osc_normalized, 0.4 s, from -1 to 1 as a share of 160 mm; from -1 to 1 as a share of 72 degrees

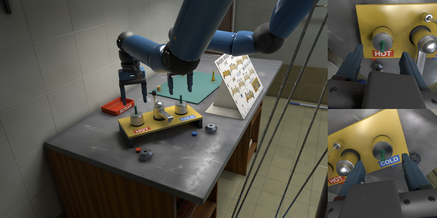R 542 -34 162, -1 0 -100, -45 -89 1, 69. L 594 157 162, -1 0 -100, -45 -89 0, 69. Base. Camera -235 653 601, 71 -54 -45, -63 -78 -5

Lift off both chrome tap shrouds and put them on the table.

[0.001, 0.000, -0.121, 0.000, -0.001, -0.002, -0.46, -0.001, -0.001, -0.120, 0.000, 0.000, 0.000, -0.46, 0.000, 0.000, 0.000]
